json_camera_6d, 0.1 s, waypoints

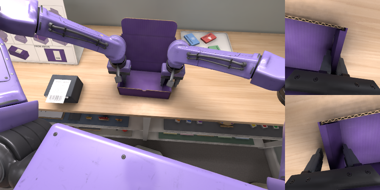R 129 -57 676, 0 45 89, -100 -9 4, 56. L -100 -79 685, 0 45 89, -99 -9 5, 13. Base. Head 17 63. Camera 1459, 0 -45 -89
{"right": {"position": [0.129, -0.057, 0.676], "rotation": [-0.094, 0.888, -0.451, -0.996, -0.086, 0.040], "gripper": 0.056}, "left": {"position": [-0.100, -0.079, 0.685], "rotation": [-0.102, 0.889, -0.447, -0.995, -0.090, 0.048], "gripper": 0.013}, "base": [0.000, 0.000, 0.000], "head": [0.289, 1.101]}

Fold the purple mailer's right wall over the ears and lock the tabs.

{"right": {"position": [0.129, -0.057, 0.676], "rotation": [-0.100, 0.887, -0.451, -0.995, -0.095, 0.034], "gripper": 0.012}, "left": {"position": [-0.101, -0.079, 0.685], "rotation": [-0.102, 0.888, -0.449, -0.995, -0.088, 0.052], "gripper": 0.000}, "base": [0.000, 0.000, 0.000], "head": [0.288, 1.095]}
